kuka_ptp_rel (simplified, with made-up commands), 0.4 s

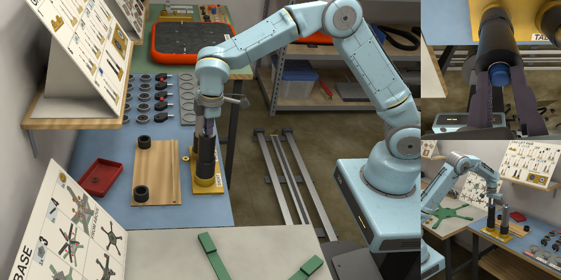R joints 19 36 23 86 -35 72 -25, 618 -47 210, -1 0 -100, 21 -98 0, 18. Torso joints 469. Camera 740 858 848, -11 -80 -59, -99 10 6

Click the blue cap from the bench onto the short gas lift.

PTP_REL {A1 0.22, A2 0.05, A3 0.06, A4 0.13, A5 0.37, A6 -0.39, A7 0.22}
GRIP(29.7)
